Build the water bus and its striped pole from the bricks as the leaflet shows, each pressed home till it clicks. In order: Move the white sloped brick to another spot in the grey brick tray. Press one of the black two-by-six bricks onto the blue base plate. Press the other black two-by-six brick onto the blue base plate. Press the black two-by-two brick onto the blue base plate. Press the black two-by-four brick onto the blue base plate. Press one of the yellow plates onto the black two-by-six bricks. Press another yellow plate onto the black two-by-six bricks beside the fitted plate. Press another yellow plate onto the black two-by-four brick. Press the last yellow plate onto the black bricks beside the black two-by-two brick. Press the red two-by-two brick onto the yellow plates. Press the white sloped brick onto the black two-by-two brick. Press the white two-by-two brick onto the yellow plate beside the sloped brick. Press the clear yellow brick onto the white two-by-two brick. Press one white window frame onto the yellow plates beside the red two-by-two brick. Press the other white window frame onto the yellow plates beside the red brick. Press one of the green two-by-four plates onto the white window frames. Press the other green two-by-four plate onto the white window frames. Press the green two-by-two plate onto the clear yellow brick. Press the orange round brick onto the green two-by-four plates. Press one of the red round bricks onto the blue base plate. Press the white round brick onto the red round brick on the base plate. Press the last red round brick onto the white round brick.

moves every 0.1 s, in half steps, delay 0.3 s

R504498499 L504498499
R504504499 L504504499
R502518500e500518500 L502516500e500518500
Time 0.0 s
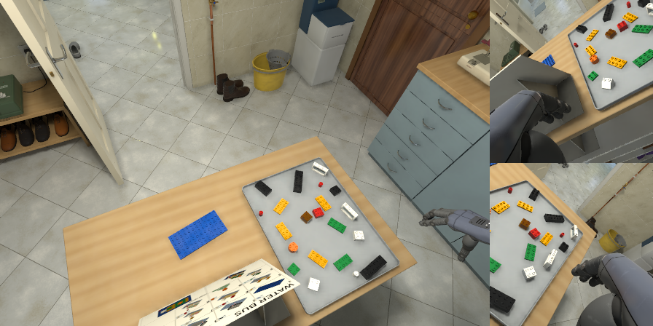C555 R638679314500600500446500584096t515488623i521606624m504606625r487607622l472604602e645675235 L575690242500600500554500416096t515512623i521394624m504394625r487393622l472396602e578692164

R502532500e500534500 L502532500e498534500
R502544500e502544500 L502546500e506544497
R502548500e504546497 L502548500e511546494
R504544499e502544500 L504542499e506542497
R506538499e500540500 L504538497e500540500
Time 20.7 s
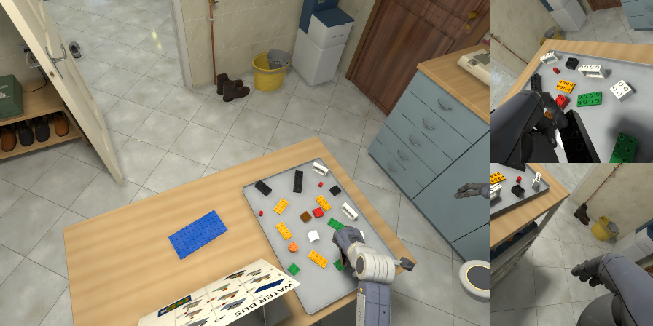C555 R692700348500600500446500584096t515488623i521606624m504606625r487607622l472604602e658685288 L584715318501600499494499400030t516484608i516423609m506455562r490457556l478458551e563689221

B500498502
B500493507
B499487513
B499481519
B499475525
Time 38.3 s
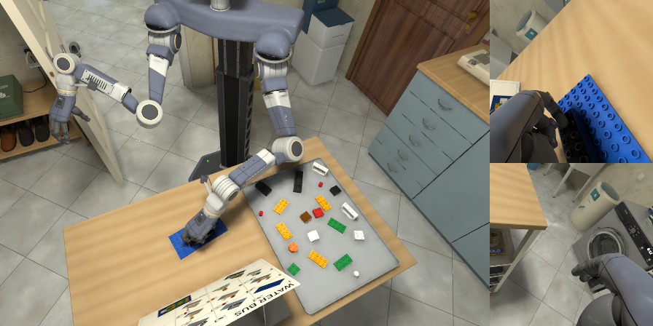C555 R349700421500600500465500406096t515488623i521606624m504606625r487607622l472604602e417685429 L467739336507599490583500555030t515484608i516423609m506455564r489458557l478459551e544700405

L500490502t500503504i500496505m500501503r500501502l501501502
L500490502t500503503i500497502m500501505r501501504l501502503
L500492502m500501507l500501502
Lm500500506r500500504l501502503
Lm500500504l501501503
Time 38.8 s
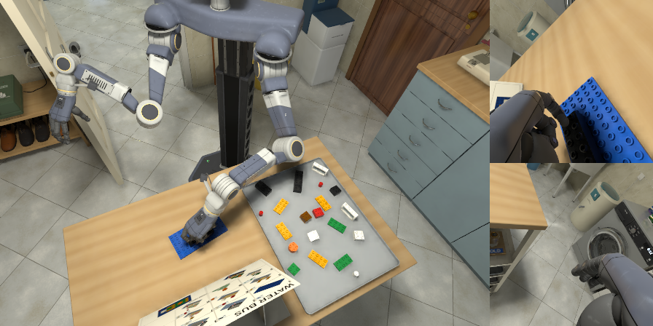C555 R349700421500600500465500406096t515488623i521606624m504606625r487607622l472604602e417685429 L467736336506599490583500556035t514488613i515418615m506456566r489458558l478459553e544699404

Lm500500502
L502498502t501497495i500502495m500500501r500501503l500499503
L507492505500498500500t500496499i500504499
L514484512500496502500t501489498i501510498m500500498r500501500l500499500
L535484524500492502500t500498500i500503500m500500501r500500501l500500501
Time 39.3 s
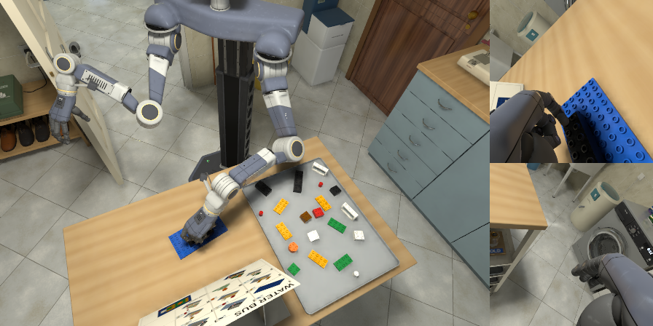C555 R349700421500600500465500406096t515488623i521606624m504606625r487607622l472604602e417685429 L467736336506599490583500555037t515489614i515417615m506456573r490458563l479461557e544699404

L558488540502486502500t501494498i501506497m500500498r500500498l500500499
L577490553502482502500t500505499i500494500m500500501r500500501l500500501
L588490559502480502500t500500499i500500499m500500499r500501500l501500500e546534571
L593492560504478501500t499505499i499495500m500500502r500500502l501500501e541532578
L595492561504476501500t500503499r500500501e528534584
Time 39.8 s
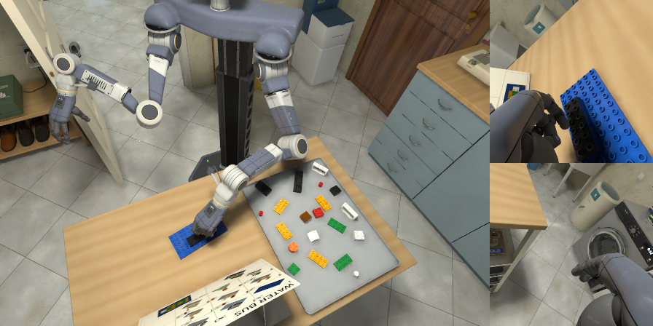C555 R348700421500600500465500406096t515488623i521606624m504606625r487607622l472604602e417685429 L477733342506599491578501562025t515481611i516426611m506456573r490459565l478461559e550702410

L595492561504478501500e517536590
L595492561504478501500e507534590
L593492564504478501500e495530593
L593494564504478501500e481528591
L595494561504478501500e459528585
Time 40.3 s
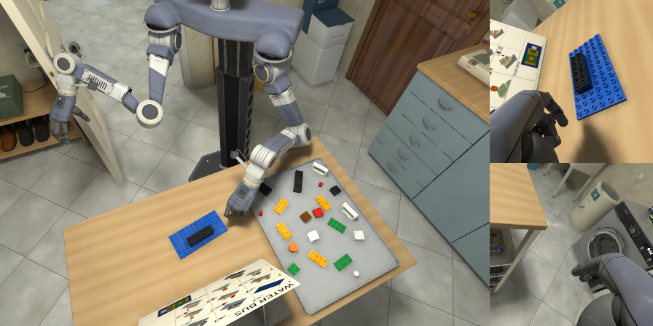C555 R349700421500600500465500406096t515488623i521606624m504606625r487607622l472604602e417685429 L502730359505600495563501577033t515486610i515420611m506456574r490460566l479461560e559713433

L595492561504478501500e424532571
L595492563504476501500e394532551
L593494564502476502500e393522526
L593494564502478502500e420512507
L593494562505480503500e455504496
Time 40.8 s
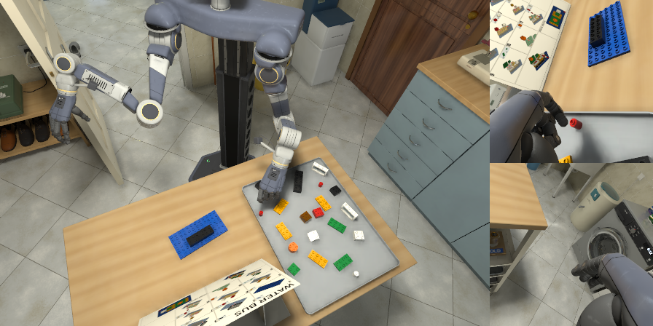C555 R349700421500600500465500406096t515488623i521606624m504606625r487607622l472604602e417685429 L528728375503600498545501589033t515486610i515420611m506456574r490460566l479461560e548722458

L584498555505482503500e478500494
L574504547502484502500e487500496
L558514538502488500500e487502496
L540518527502492500500e483502497
L519518515502496500500
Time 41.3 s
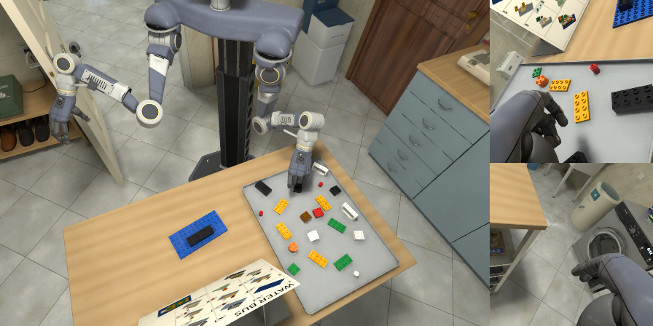C555 R349700421500600500465500406096t515488623i521606624m504606625r487607622l472604602e417685429 L552727391500600500526500597033t515486610i515420611m506456574r490460566l479461560e528725461

L507516507
L503510504500498500500
L500502502
hold
hold
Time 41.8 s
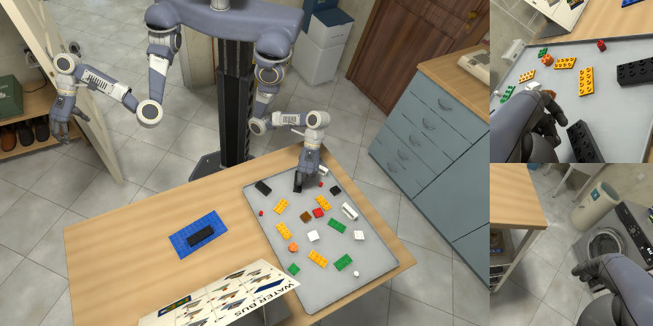C555 R349700421500600500465500406096t515488623i521606624m504606625r487607622l472604602e418685429 L560731395500600501521499598033t515486610i515420611m506456574r490460566l479461560e524725461

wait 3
L502508502
L504516501
L507524503
L507530503
L504528501
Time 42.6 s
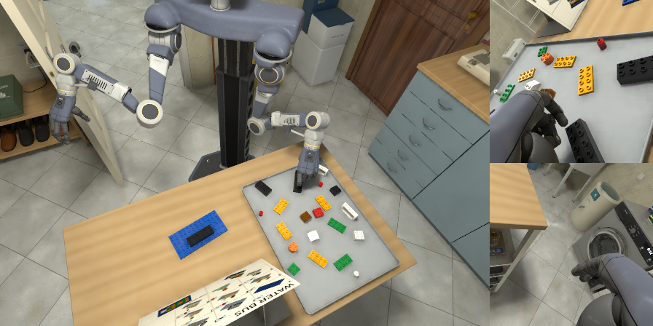C555 R349700421500600500465500406096t515488623i521606624m504606625r487607622l472604602e418685429 L560733395500600501520500598033t515486610i515420611m506456574r490460566l479461560e523725461

L502522502
L500514502
L500510502
hold
hold
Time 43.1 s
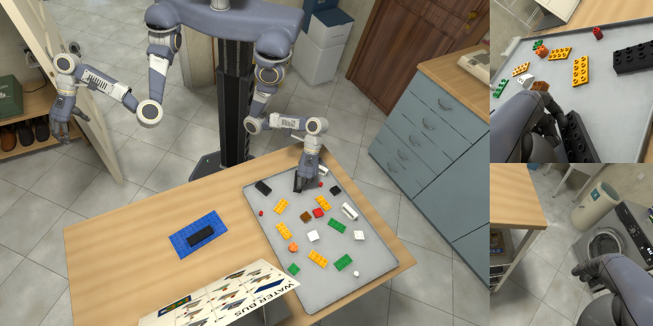C555 R348700421500600500465500406096t515488623i521606624m504606625r487607622l472604602e418685429 L561739395500600500520500598033t515486609i515420611m506456574r490460566l479461560e519725462

Lt501498499i501502497
Lt501494499i501505499m500500499r500500499l500500499
Lt501489498i501511497m500500497r500500497l500500497
Lt501486497i502513497
Lt501487497i501510497m500500497r500500497
Lt501488497m500500497r500500497l501499498
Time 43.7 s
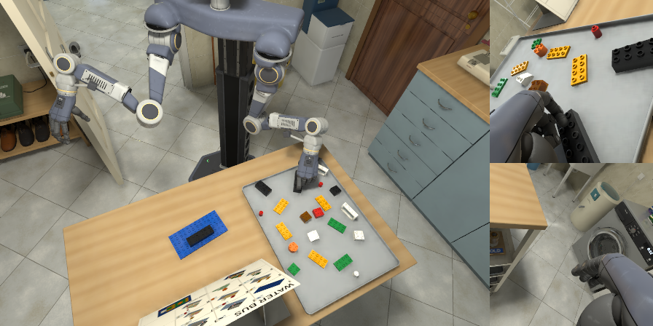C555 R348700421500600500465500406096t515488623i521606624m504606625r487607622l472604602e418685429 L561740395500600501520499598030t516485608i516422609m506456574r490460566l479461559e518725462

Lt501489498i501509498m500500497l501499498
L502496502m500500497r500500497l501499498
L500486500t501490498i501509498m500500497r500500497l500500498
L489470494500502500500m500500497l500500498
L473460487500506500500m500500497r500499497l500500498
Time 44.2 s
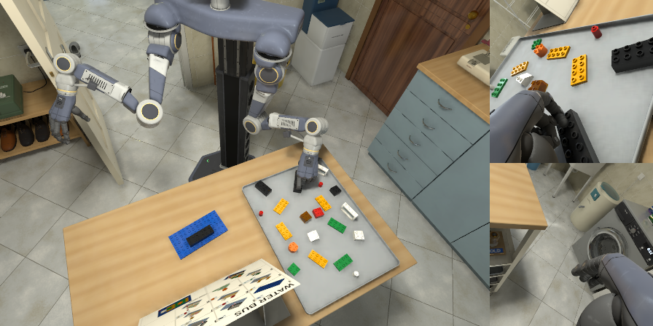C555 R348700421500600500465500406096t515488623i521606624m504606625r487607622l472604602e418685429 L561740396500600501520499598029t515484608i516423609m506456569r490460561l479460555e518725462

L448466475500512500500m500500497l500499498
L428474463500516500500
L412484454500520500500
L405490451498522500500m500499499r500499499l500499499
L405494449498522500500
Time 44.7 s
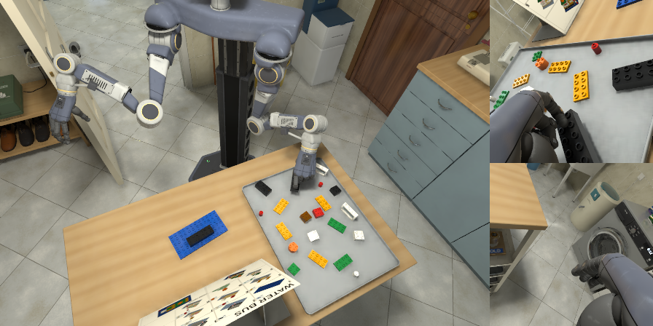C555 R349700421500600500465500406096t515488623i521606624m504606625r487607622l472604602e418685429 L555733392500600501525499597029t515484608i516423609m506456565r490459557l479459552e523725461

L403494449498524502500e536500475
L405494449498524502500r499498499
L403494449498522500500
L405494451500522500500
L405494449500524502500
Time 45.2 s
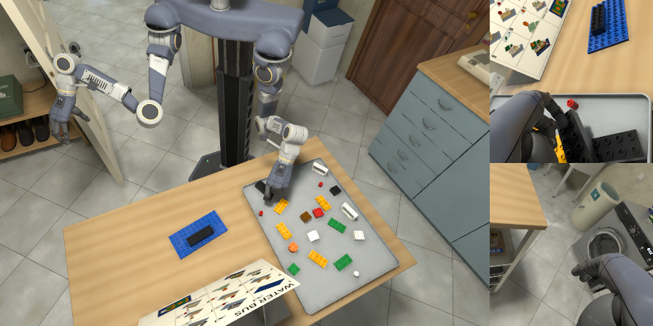C555 R349700421500600500465500406096t515488623i521606624m504606625r487607622l472604602e418685429 L529730378500600501545499590030t515484608i516423609m506455563r490458556l478458551e530725458

L405494449498522502500
L405492449498522502500
L405492449498524500500
L405494449498522500500
L407494450498522502500e492458416
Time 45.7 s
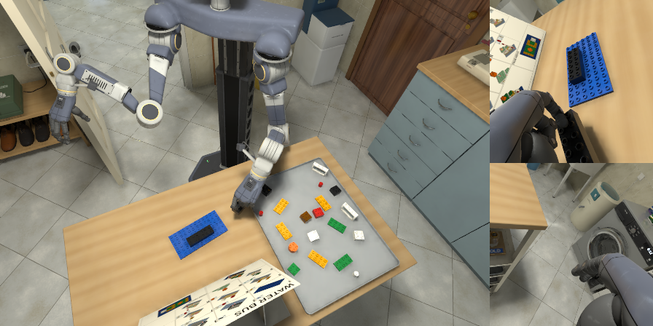C555 R349700421500600500465500406096t515488623i521606624m504606625r487607622l472604602e418685429 L502729364501600501563499578030t516484608i516423609m506455563r490457555l478458551e542721440

L412494454498522502500e485456421
L423498458498518502500
L436502463498514502500
L454512474498510502500
L472520483498508500500
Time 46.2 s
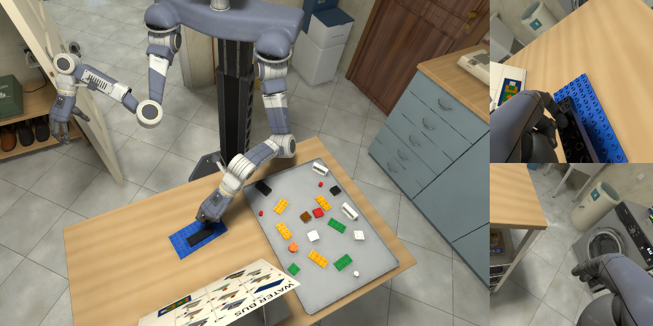C555 R348700421500600500465500406096t515488623i521606624m504606625r487607622l472604602e418685429 L475727350501600501578498562030t516484608i516423609m506455563r490457555l478458551e541711416

L488520492
L500514498
L502508502
hold
hold
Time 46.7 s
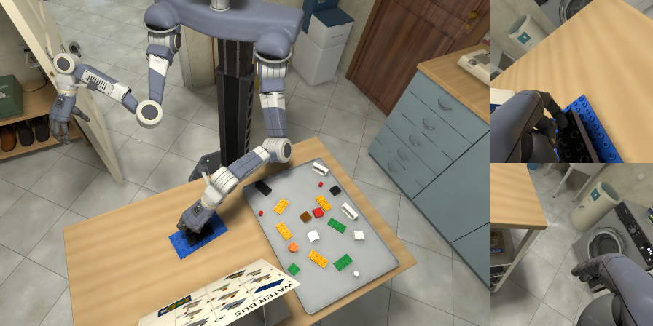C555 R348700421500600500465500406096t515488623i521606624m504606625r487607622l472604602e418685429 L463731343501600501584499554030t516484608i516423609m506455563r490457555l478458551e535706409

hold
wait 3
L496500503
L492502501
L494508501
L498514500
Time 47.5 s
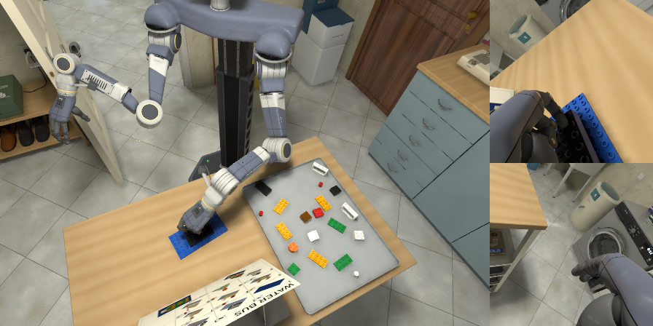C555 R349700421500600500465500406096t515488623i521606624m504606625r487607622l472604602e417685429 L464732343501600500584499555030t516484608i516423609m506455563r490457555l478458551e535706409

L502518502
L502518502
L502514502
L500512502
L502518502
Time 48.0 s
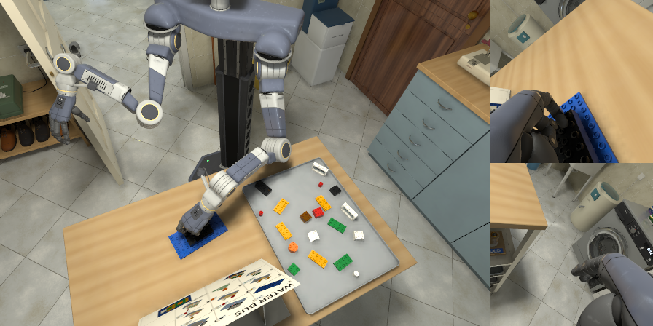C555 R348700421500600500465500406096t515488623i521606624m504606625r487607622l472604602e418685429 L463736343501600501584499555030t516484608i516423609m506455563r490457555l478458551e535707410

L503528504502500500500
L503538506505500493500
L503548507506500491500
L505546507506500499500t501492499i501507500
L505544507503500507500t500494500i500505501
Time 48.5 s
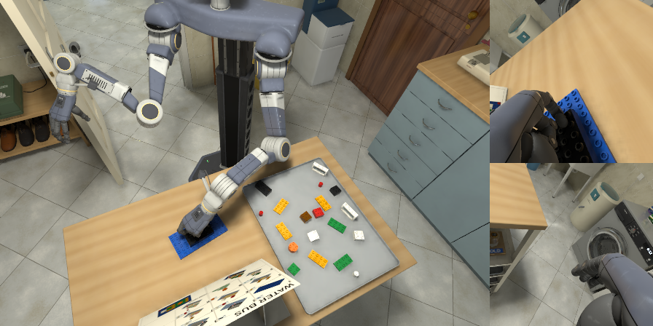C555 R349699421500600500465500406096t515488623i521606624m504606625r487607622l472604602e418685429 L463739343500600500584500555030t516484607i516422608m506455563r490457555l478458551e534708411

L505544507504500501500t500495500i500504501
L503540507503502493500t501496500i500503500r500500501
L503522506500502498500t501497500i500502501m500500501r500501501l501501501
L503502504499502504500t501498500m500500502r500501502l501501502
L500498502t500499500i500501502m500501503r500501503l501501502
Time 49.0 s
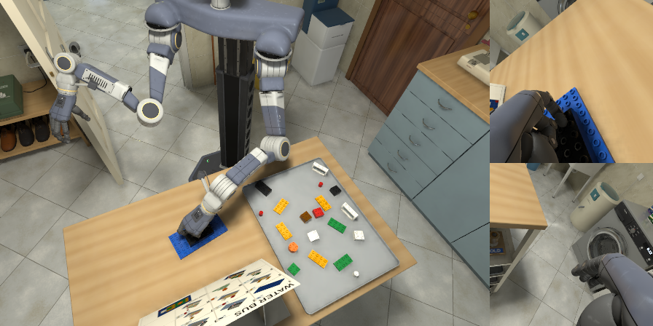C555 R348700421500600500465500406096t515488623i521606624m504606625r487607622l472604602e418685429 L463739343502600501583498555030t515484607i516422607m506455563r490457555l478458551e534708410

L501498504498500502500t500498500m500501503r500501503l500501503
Lt500496499i500503500
L503500504t501493499i501506499m500499500r500500499l501500500
Lt501492499i501508499m500499498r500499498l501499498
Lt501495499i501505499m500500498
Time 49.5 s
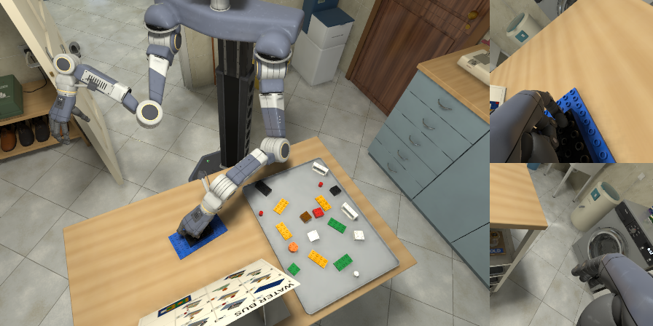C555 R348700420500600500465500406096t515488623i521606624m504606625r487607622l472604602e417685429 L462739343501600500584499554029t516484607i516422609m506456566r490458559l478459554e534708411

L500498502t500498500i500502500m500501500r500500501l500500501
L500494502t500501500i500499501m500501502
L500490502t499503501i499498504
L502488502t499504502i499496506m500500501
L502490502t499506506i500496505m500500502r500500502l500501501
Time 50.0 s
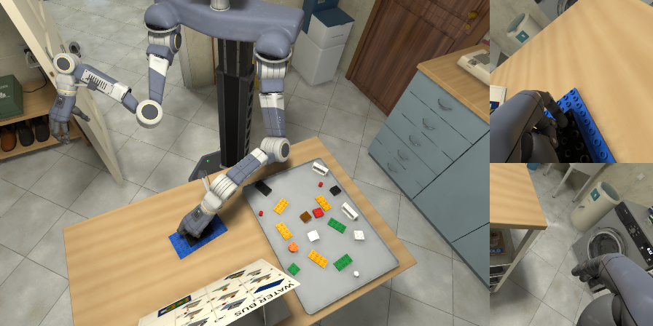C555 R348700421500600500465500406096t515488623i521606624m504606625r487607622l472604602e417685429 L463739343501600500584499554029t516484608i516422609m506456565r490458559l478459553e534708411

L500490502t499504505i500498502m500500505l500500502
L500492502t500502503i500499500m500500506r500500503l500500502
Ll500500502
Lm500500503r500500502
Lr500500502l500500502
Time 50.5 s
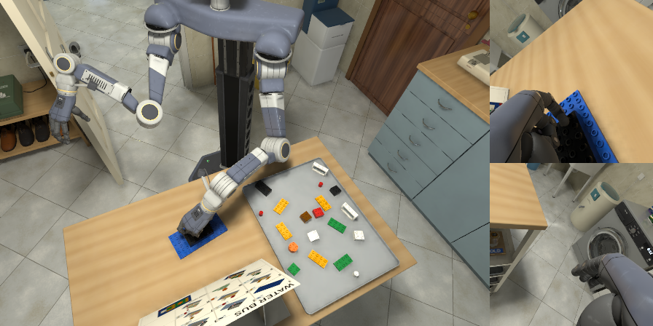C555 R349700421500600500465500406096t515488623i521606624m504606625r487607622l472604602e417685429 L463736343501600500584499555038t514490613i515417615m506457570r490458561l478460556e534708411

L500498502t501497496i501504494r500502503l501501503
L502490502t502488493i502512493
L511482504500496500500t502488494
L535482512500490502500t501490497i501509498e521508512
L559488521500482502500t501492499i501506499e531520533
L583494529500474500500i501505500
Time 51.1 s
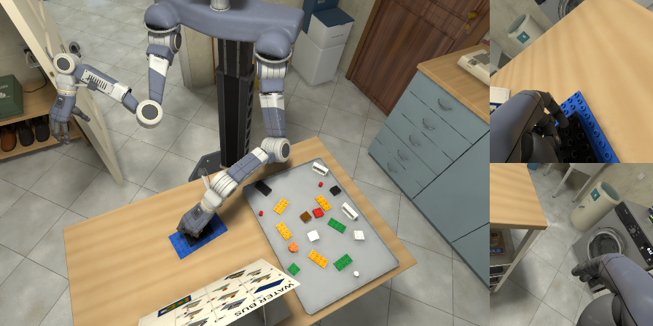C555 R348700421500600500465500406096t515488623i521606624m504606625r487607622l472604602e417685429 L463735343501600500584499555026t516482609i516425609m506457574r490460566l479461560e534707410

L596498535500470500500t500500499i501505498m500500499r500500499l500500499
L602498536500468500500i500502500m500500501r500500501l501500500
L604500535500468498500t500499500
L604500535500468498500t500498499i500503499m500500501r500499500
L604500533502466500500t501489496i502512495m500500497r500500497l500500498
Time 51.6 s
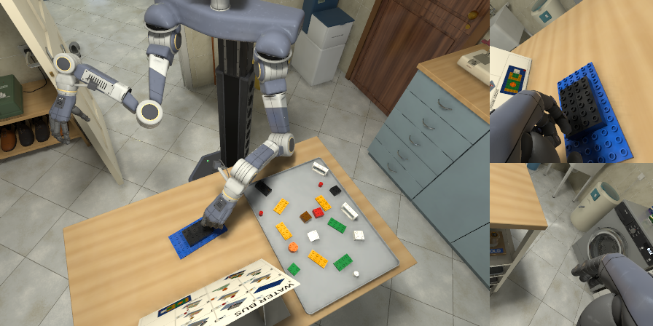C555 R349700421500600500465500406096t515488623i521606624m504606625r487607622l472604602e417685429 L483733349499600500570501572013t517474606i518435607m506457574r490460565l479461559e541714422

L604500535502466500500t500498499i500502499m500500499r500500499l499500500
L604500535502468498500t500501501i499496502r500500501
L606500535500468498500m500500502l500500501
L606500535500468498500
L604500535502468500500
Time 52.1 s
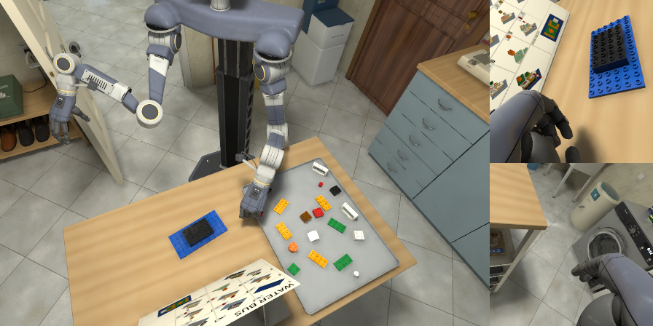C555 R349700421500600500465500406096t515488623i521606624m504606625r487607622l472604602e417685429 L512733359499600500544501590005t517468604i518440605m506457573r490460565l478461559e540722443

L602500536502468500500
L602500536500466498500
L604500533500466498500
L604500533500468500500
L604500535500468500500
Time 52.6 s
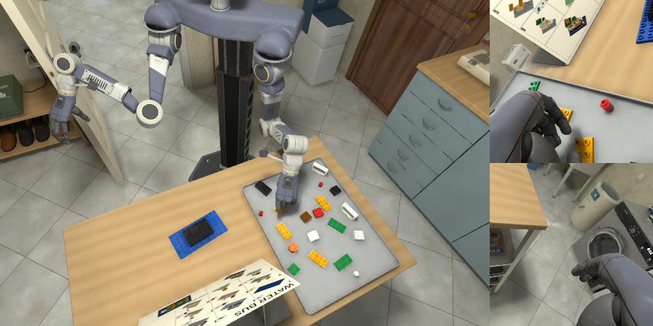C555 R349700421500600500465500406096t515488623i521606624m504606625r487607622l472604602e417685429 L540733368499600499514501599011t517472606i517435608m506457575r490460566l479461560e534725455

L604500535502468498500
L602498536502468498500
L602498534500468500500e524498498
L598500534500468500500
L589502532500470498500
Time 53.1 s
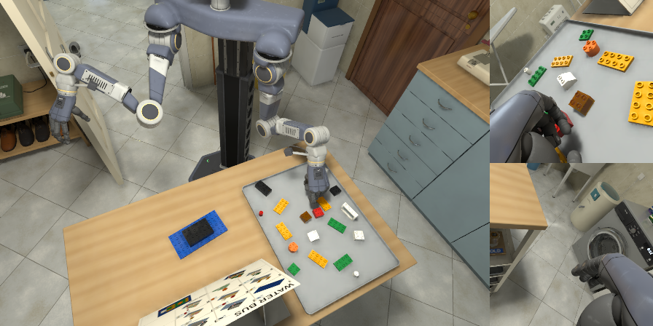C555 R349700421500600500465500406096t515488623i521606624m504606625r487607622l472604602e418685429 L569733377500600499482501598011t517472606i517435608m506457575r490460566l479461560e532725456

L576506526500476498500
L559514519500482498500
L541520515500488500500
L522520508500492500500
L509516504
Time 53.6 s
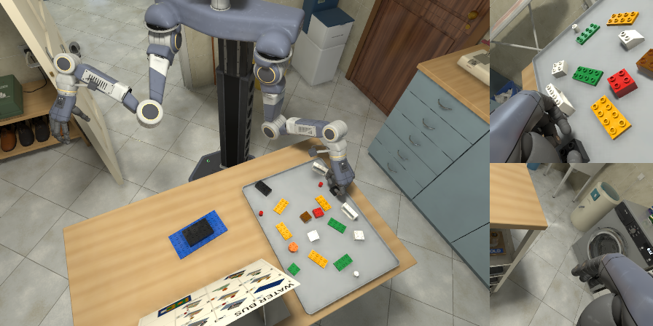C555 R349700421500600500465500406096t515488623i521606624m504606625r487607622l472604602e418685429 L594734385500600499457501590011t517472606i517435608m506457575r490460566l479461560e538724455

hold
hold
hold
hold
hold
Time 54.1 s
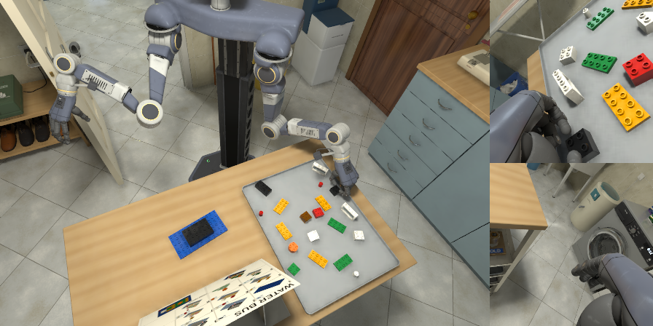C555 R349700421500600500465500406096t515488623i521606624m504606625r487607622l472604602e418685429 L598738386500600499453501588011t517472606i517435608m506457575r490460566l479461560e538724455

L498500502
hold
L498498502
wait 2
L500502502
L500506502500498500500
L500510502
L498512502
L498510502
L500504502
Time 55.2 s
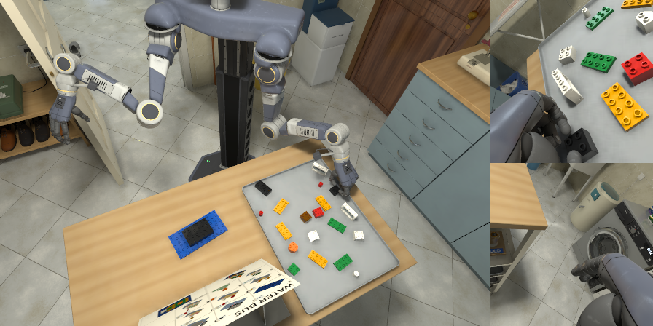C555 R349700421500600500465500406096t515488623i521606624m504606625r487607622l472604602e418685429 L598739386500600499452501588011t517472606i517435608m506457575r490460566l479461560e537724455

L500504502
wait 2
Lt500495500i500504501
hold
Li500504501
Lt500501500i500500501
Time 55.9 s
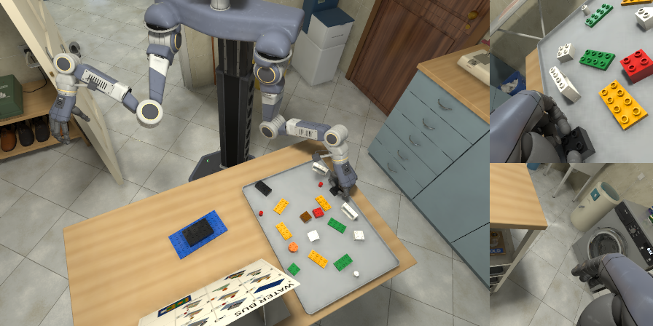C555 R349700421500600500465500406096t515488623i521606624m504606625r487607622l472604602e418685429 L598740386501600499452501588011t517472606i518435607m506457575r490460566l479461560e536724456

Lt500499499i500502499m500500499r500500499l500500499
Lt501496498i501505498m500500497r500500497l500500497
Lt501494497i501506497l501500497
Lm500500497r500500497
L500500502t500493497i501507497m500500497r500500497l501499498
L500492502m500500497l501500498
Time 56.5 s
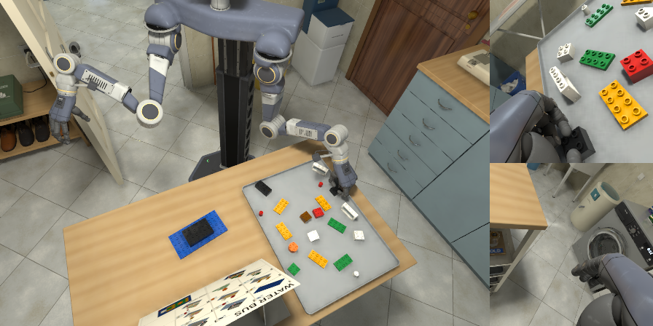C555 R349700421500600500465500406096t515488623i521606624m504606625r487607622l472604602e418685429 L598740386501600499452501588007t517470606i518438607m506457573r490460564l478461558e536724456

L492480500m500500497r500500497l500500498
L478466494t501493497m500500497r500500497l500500498
L457466486500498500500
L432474476m500500497r500499497l500499498
L415484469
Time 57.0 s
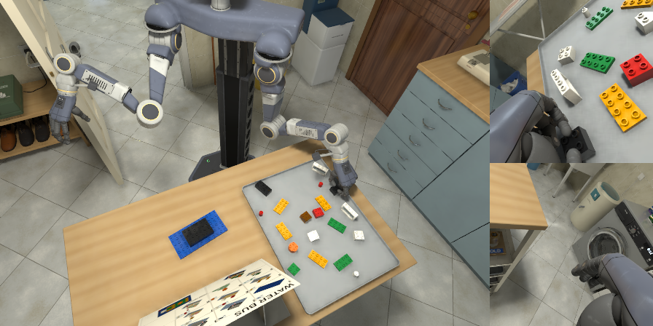C555 R349700421500600500465500406096t515488623i521606624m504606625r487607622l472604602e418685429 L596738386500600500452501588007t517469606i518438607m506457568r490460560l479460555e537724455

L404490465
L400494464500498500500i501508497m500499498r499499499l500499499
L400494464
L399494462
L399496462m500499499r500499499
